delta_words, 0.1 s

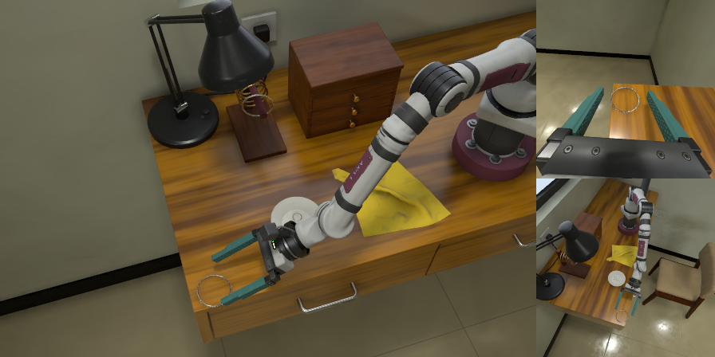R -97 1009 478, -83 52 -21, -24 0 97, 80. Camera 1060, -1 82 57, 100 1 0

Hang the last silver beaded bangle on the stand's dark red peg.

R left 6 down 5 near 1
